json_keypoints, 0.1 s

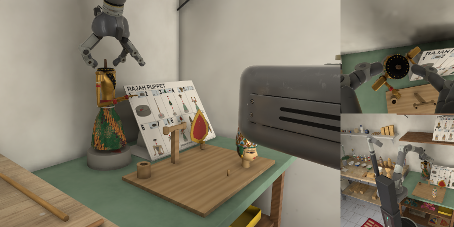R 806 90 347, 53 -1 -85, 9 -99 7, 55, tips 0 -40 163, 30 124 158, 0 38 166, -30 124 157. Base. Camera -54 386 347, 83 -53 -19, -54 -84 0
{"arm": {"points": [742.4, 91.6, 448.4, 802.6, 127.5, 344.1, 809.3, 53.1, 349.3], "thumb": [0.0, -39.9, 162.7], "index": [30.3, 123.6, 157.6], "middle": [0.0, 38.4, 165.5], "ring": [-30.3, 124.4, 157.2]}, "base": [0.0, 0.0, 0.000]}

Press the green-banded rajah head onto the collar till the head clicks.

{"arm": {"points": [731.9, 91.7, 466.4, 791.9, 127.3, 362.0, 798.5, 53.2, 367.1], "thumb": [0.0, -40.0, 163.9], "index": [30.3, 124.1, 157.3], "middle": [0.0, 38.2, 165.6], "ring": [-30.3, 124.5, 157.6]}}
